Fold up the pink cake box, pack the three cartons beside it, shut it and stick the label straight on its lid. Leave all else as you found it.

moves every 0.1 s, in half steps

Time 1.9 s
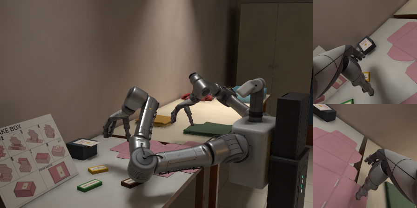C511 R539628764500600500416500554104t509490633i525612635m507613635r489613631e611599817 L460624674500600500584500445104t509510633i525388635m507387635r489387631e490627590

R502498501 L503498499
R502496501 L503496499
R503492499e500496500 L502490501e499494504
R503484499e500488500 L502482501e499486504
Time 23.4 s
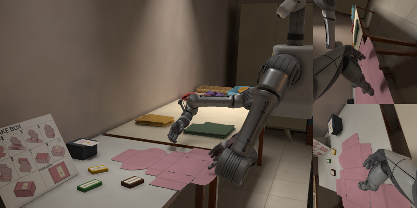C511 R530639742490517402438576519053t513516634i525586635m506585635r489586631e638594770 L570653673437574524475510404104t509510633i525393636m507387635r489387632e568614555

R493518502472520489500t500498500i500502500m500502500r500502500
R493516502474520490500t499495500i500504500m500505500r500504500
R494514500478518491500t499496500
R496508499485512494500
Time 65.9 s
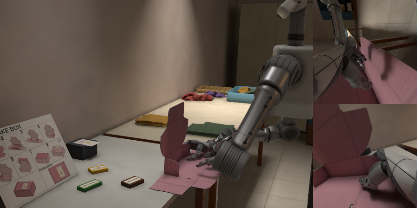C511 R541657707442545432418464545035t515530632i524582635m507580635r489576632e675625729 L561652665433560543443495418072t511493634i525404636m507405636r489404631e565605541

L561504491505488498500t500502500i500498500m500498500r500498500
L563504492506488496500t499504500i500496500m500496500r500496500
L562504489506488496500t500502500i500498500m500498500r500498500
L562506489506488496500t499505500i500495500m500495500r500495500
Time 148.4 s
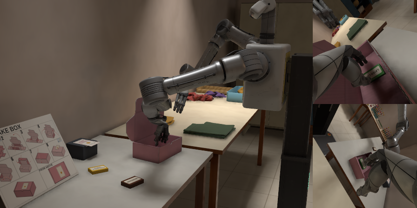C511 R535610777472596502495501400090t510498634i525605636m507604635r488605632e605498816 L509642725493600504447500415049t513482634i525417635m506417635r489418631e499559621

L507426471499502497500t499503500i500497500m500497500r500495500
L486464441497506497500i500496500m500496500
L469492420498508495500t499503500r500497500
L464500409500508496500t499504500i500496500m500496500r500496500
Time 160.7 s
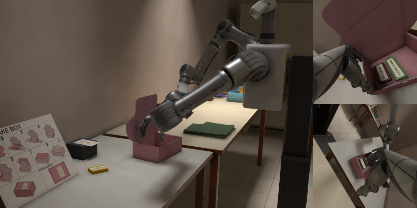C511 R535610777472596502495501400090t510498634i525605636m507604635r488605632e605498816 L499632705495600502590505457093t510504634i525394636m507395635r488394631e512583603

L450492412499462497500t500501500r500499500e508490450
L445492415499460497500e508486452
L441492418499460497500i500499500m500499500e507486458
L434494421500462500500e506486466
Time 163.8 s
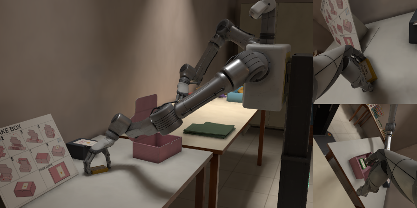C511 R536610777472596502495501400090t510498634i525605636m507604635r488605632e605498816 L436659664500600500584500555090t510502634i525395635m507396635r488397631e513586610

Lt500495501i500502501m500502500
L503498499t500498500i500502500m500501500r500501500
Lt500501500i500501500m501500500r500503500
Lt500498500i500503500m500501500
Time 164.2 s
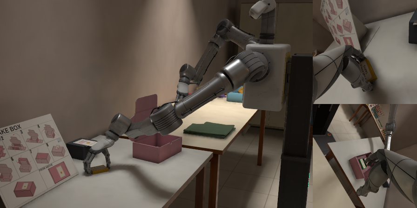C511 R535610777472596502495501400090t510498634i525605636m507604635r488605632e605498816 L436659664500600500584500555087t510500634i525397636m507397635r489399631e513586610

Lt500492501i500506501m500503500
Lt500488501i500507501m500504500
Lt500491500m500503500
Lt499493500i499505500m500502500r500505500
Lt499494500i499506500m500503500
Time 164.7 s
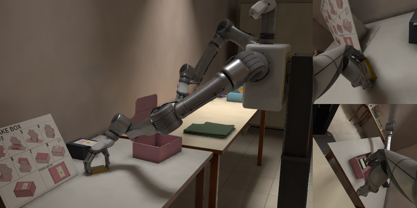C511 R535610777472596502495501400090t510498634i525605636m507604635r488605632e605498816 L436659664500600500584500555076t511493635i525402636m507401635r489401631e513586610

L501500498t499493500i499507500m500504500r500505500
Lt499492500m500503500r500501500
L503494499t500491500i500505500
L503466499t500490500
L506436502500502500500t499490500i500505500
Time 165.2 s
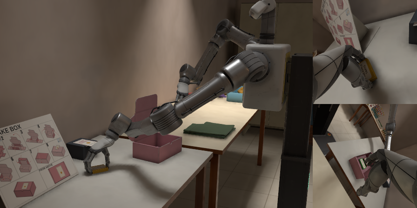C511 R535610777472596502495501400090t510498634i525605636m507604635r488605632e605498816 L436656664500600500584500555075t511494635i525403636m507402635r488402631e513586609

L525424512500508500500t499491500i500506500
L549430523500516500500t499491500e494478470
L571440531499524502500t499491499e498482465
L588448538500528500500t499490499i499506500e504490467
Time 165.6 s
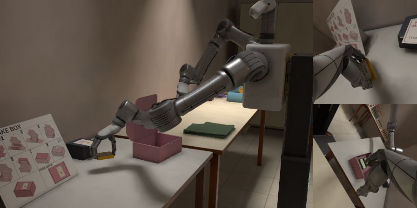C511 R535610777472596502495501400090t510498634i525605636m507604635r488605632e605498816 L445642669498600500589501545075t511494635i525403636m507402635r488402631e512581601

L599458538500530500500t499490499i499507500m500503499e506496472
L603466539500532500500t499489500i499508500m500504500
L603476544500532500500t499489500
L600484551500532500500t499489500i500507500r500502500
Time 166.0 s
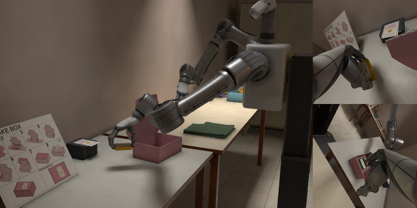C511 R535610777472596502495501400090t510498634i525605636m507604635r488605632e605498816 L466634677497600500597503524074t511494634i525404635m507403635r488402631e514582596

L595488560498532499500t499489500e498510521
L592492567499532497500t499489500e496510533
L587494574501532498500t499489500e496514544
L583494579500532500500t499489500e495516552
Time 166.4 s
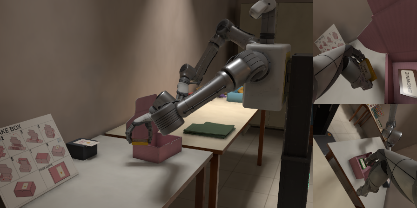C511 R535610777472596502495501400090t510498634i525605636m507604635r488605632e605498816 L486632691497600500600503500074t511494634i525404635m507403635r488403631e514584602

L578496583500532500500t499488500e494514562
L572496587502532501500t499488500e494510566
L568496590502532501500t499488500e496508571
L566496591500532500500t499489500e498506574
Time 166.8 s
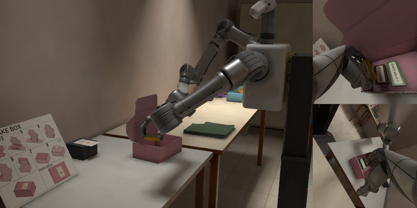C511 R535610777472596502495501400090t510498634i525605636m507604635r488605632e605498816 L501632710496600501597504477074t511494634i525404635m507403635r488403631e513587616

L563496593500532500500t499489500e499502577
L559496593502532501500t499489500e501498577
L554496589502530501500t499488500e502496574
L547496580502528501500t499488500e502494567
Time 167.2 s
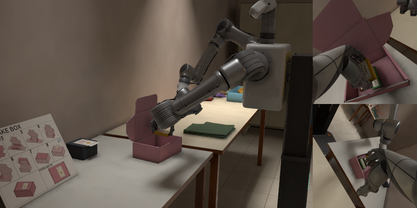C511 R535610777472596502495501400090t510498634i525605636m507604635r488605632e605498816 L514632731495600502589505455074t511494634i525404635m507403635r488403631e513587633

L531494553502518501500t499488500
L515496523502508501500t499489500
Lt499489500
Lt499489500
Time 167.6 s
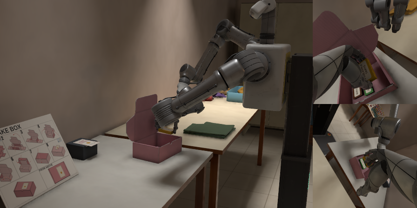C511 R535610777472596502495501400090t510498634i525605636m507604635r488605632e605498816 L518631738495600502585506447074t511494634i525404635m507403635r488403631e513587639

L500498496501500498500t499488500
L501498498t499488500
Lt499488500
L501504498t499489500
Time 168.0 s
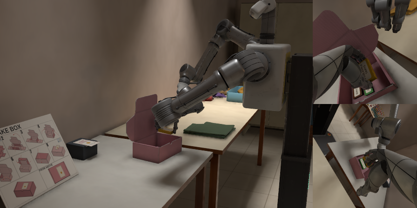C511 R535610777472596502495501400090t510498634i525605636m507604635r488605632e605498816 L518631738496600503585505447074t511494634i525404635m507403635r488403631e513587639

L496534499t499489500
L493566502499500497500t499488500
L490580503497500497500t499488500e517524500
L490582503497500497500t499488500e518520505
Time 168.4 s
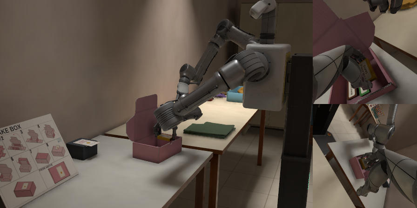C511 R535610777472596502495501400090t510498634i525605636m507604635r488605632e605498816 L517641739497600501585503447074t511494634i525404635m507403635r488403631e516591639

L494574504500500496500t499488500e518520505
L497562501500500496500t499489500
L499544497t499489500r501501500
L499526497t499491500i499505501m500502500
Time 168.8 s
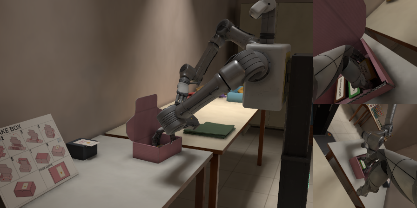C511 R535610777472596502495501400090t510498634i525605636m507604635r488605632e605498816 L516657740500600499585500447074t511494634i525404635m507403635r489403631e520595639

L501512498t500497500i500502500m500501500r500501500
Lt500501500i500499500m500499500r499500500
L501500496r499499500
hold
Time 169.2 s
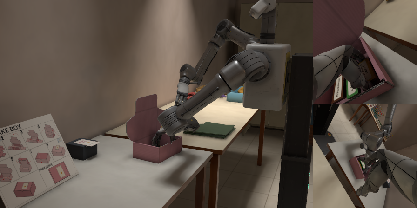C511 R536610777472596502495501400090t510498634i525605636m507604635r488605632e605498816 L516658740500600500585500447078t511496634i525402635m507402635r488402631e520596639

L501498498m500499500r500499500
L501492498t500501500i500498500m500497500r500497500
L501474496t499504500i500494500m500494500r500495500
L501452496501500503500t499505500m500496500
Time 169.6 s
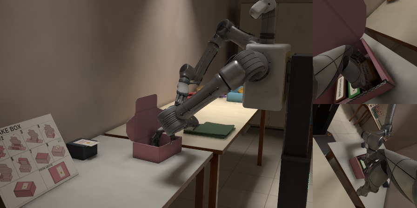C511 R535611777472596502495501400090t510498634i525605636m507604635r488605632e605498816 L516655740499600500585501447085t511499634i525398636m507398635r488398631e520595639

L507430494502500505500t500503500i500498500e479474498
L512416492504500506500e475470497
L515408489e477470500
L513412482501502503500e476470495
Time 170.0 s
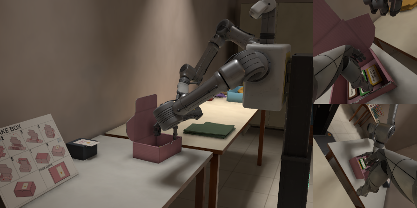C511 R535610777472596502495501400090t510498634i525605636m507604635r488605632e605498816 L518637738496600503584505447087t510501634i525397635m507397635r488397631e515590638

L488440453500512504500e471466453
L462476421499522504500e468462404
L447492403499526504500e471458380
L447496398499528504500e480454377
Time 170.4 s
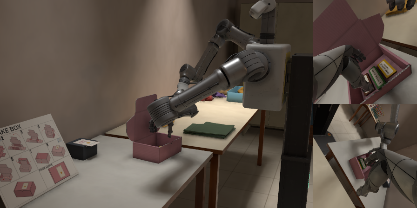C511 R535610777472596502495501400090t510498634i525605636m507604635r488605632e605498816 L509632722493600503575508434087t510501634i525397635m507397635r488397631e509582621

L448496401499528504500e487446377
L449494404499528504500e496440381
L448494405499526504500e504438388
L448494405499526504500e510436395
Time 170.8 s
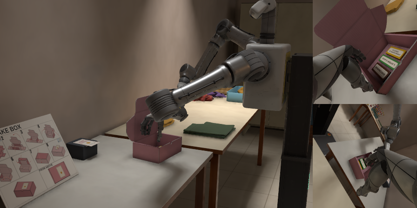C511 R535610777472596502495501400090t510498634i525605636m507604635r488605632e605498816 L498631702490599504559509420087t510501634i525397635m507397635r488397631e508570595

L450496406499528504500e515434405
L455494416499528504500e515434420
L466488442500530504500e508438450
L479486471500534506500t500501500i499499500r500499500
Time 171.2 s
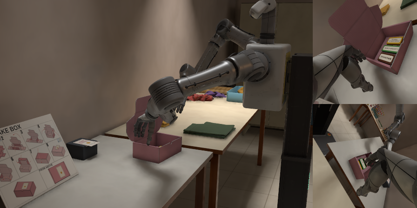C511 R535610777472596502495501400090t510498634i525605636m507604635r488605632e605498816 L489629687487599506539510409087t510501634i525397635m507397635r488397631e511556578

L486484486498536506500
L488482491498536506500
L489480494498536506500
L492482493498536506500
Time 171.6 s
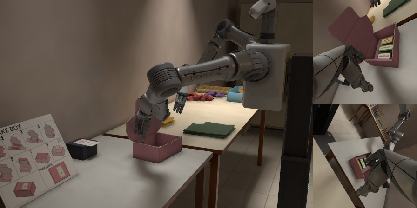C511 R535610777472596502495501400090t510498634i525605636m507604635r488605632e605498816 L486626685484598508512510401089t510502634i524396635m507397635r488396631e509544577

L492482493499536504500
L490482492499536504500m500499500
L490482492498536506500
L490482492498536506500
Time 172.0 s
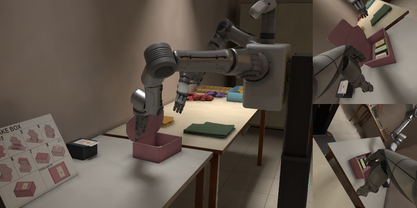C511 R535610777472596503495501400090t510498634i525605636m507604635r488605632e605498816 L484622684483598512484510402089t510502634i524396635m507396635r488396631e505527583

L490480492498536506500
L488480491498536506500
L488482491498538506500e487424585
L488482491495538507500e492446572
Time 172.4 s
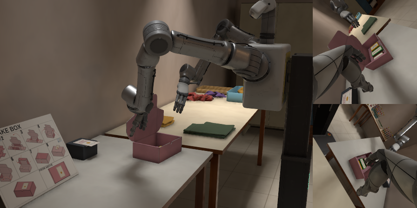C511 R535610777472596502495501400090t510498634i525605636m507604635r488605632e605498816 L481618682482597517458508410089t510502634i524396635m507396635r488396631e502508597

L491482490496536505500e494466555
L491482490496536505500e494482543
L491484490498538506500e494498528
L492486493498538506500r500499500e493510519
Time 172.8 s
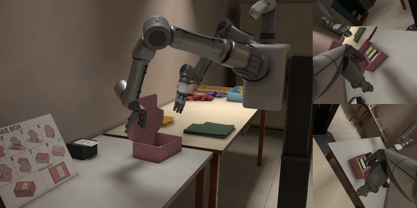C511 R535610777472596502495501400090t510498634i525605636m507604635r488605632e605498816 L478615681483596520434504425089t510502634i524396635m507396635r488396631e502503605

L490484492498536506500e492514514
L490484492498536506500e493514512
L490484492498534506500e493516512
L492486493499530504500e493516512
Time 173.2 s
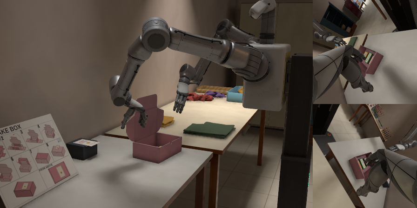C511 R535610777472596502495501400090t510498634i525605636m507604635r488605632e605498816 L476611679484596523417500445089t510502634i524396635m507396635r488395631e501505606

L494490493497520501500e495514509
L499494497499510502500e494516504
hold
L503498499
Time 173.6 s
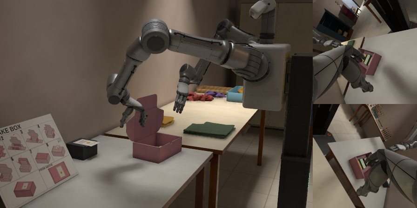C511 R535610777472596502495501400090t510498634i525605636m507604635r488605632e605498816 L475610679485596524413499451089t510502634i524396635m507396635r488395631e501506606

hold
hold
R462502498e471524498 L483502534e487532527
R423506494501502503500e449546493 L467506571e478560545
R410512479e440554490 L475512589500498500500e480564552
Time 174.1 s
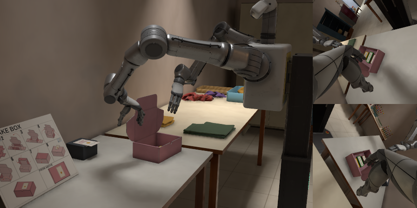C511 R525611776471596503495502400090t510498634i525605636m507604635r488605632e601503816 L471611689485596524413499450089t510502634i524396635m507396635r488395631e499512610

R419510461e443550487 L497512587e488542555
R438504449e445536481 L518504575e493522553
R456498442 L531498565
R466496444 L534496556
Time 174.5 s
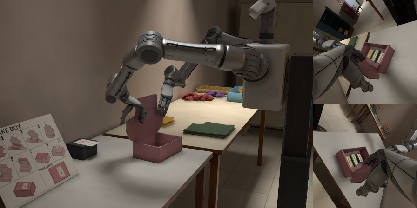C511 R512613765471596503494502400090t510498634i525605636m507604635r488605632e589509812 L474613705485596524414499450089t510502634i524396635m507396635r488395631e497517620

R470498450499502502500t500502500m500499500r500499500 L531498548t500499500i500501500m500502500r500502500
R482498469497510501500i500497500m500498500r500497500 L520498527503492499500t500496500i500502500
R499496487495516502500t500509501r500495500 L512498509505484498500t500486501i500507501m500504500r500505500
R508496495495520502500t500502500i500501500r501500500 L510496495503480497500t500499500i501502500r500502500
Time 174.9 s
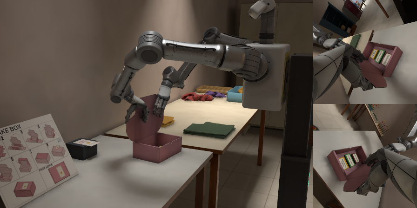C511 R508613760471596503486499401083t511503634i525602636m507603635r488601632e586510810 L477613710484596524418501443078t511494635i524401636m507399635r488399631e496517622

R513496494496520500500t500503500i500499500m500496500r500498500 L514494492501480496500t500499499i501503499m500504500r500504500
R514496492496520499500t500502500i500497500m500495500r500496500 L512496492501480496500t500501499i500502499m500504500r500504500
R512498492494520498500t501504500i500495500m500495500r500496500 L511498493502480494500t500489500i499505500m500504500r500507500
R509500493496518499500t501504500m500495500r500496500 L508498495500480496500t502470497i499516500m499510499
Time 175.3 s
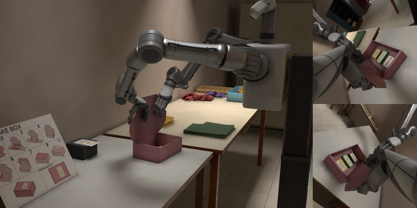C511 R511613758473596504472496404077t511505634i525599636m507597635r489600631e589511812 L480613708484596522427503432071t512492634i524405635m507404635r489401631e497517618

R509500493496516499500t500499500i500496500m500495500r499495500 L510498497499482497500t504456492i499524499m499514499r500508500
R507498492498514499500m500495500 L510498497501486498500t502463492
R505498493498514499500i500496500m500495500r499495500 L511498500501488498500t500480495i500507499m500504500
R503498493499512497500t500501500i500494500m500496500r500495500 L510498502501488498500t497498500i500497500m500499500r499503500
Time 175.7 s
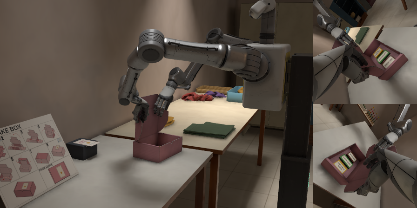C511 R512613757475597506462495408076t510501634i525595636m507591635r489595631e591512813 L481613708483597520434504425022t517460630i524426634m506417634r489408631e497516615

R503498493501512498500i500496500m500495500r500495500 L510498502499488497500t496511503i501495501m500502501r499508500
R503500493500512500500i500497500m500496500r500495500 L511498500498488499500t496521504i501491501m501500501
R505500493500514500500i500496500m500495500r499493500 L509498499498488499500t497515503i501497501m501503501r500509500
R505500493499514497500m500496500r499495500 L509500499498488499500t498513501i500496500m500499500r500505500
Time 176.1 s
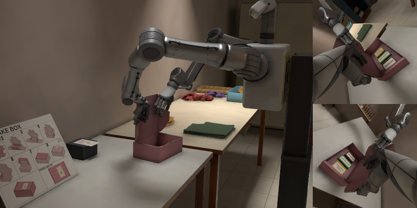C511 R512613756476597508454496411071t510500633i525589636m507585636r490592631e591512813 L482613708483597517441504419046t513480634i525418635m507418635r489416631e497514615

R504500495499512497500i500495500m500496500r499494500 L508500501500488500500t499504500i500501500m500502500r500506500
R502502494501510498500i500496500m500496500 L506500500500490500500r500502500
R501502496501510498500i500495500m500496500r499494500 L504502500498492499500t501490499i500504500r500502500
R501502496501510498500i500495500m500496500r499491500 L506502500498492499500t502475495i499511498m500505498r500504500
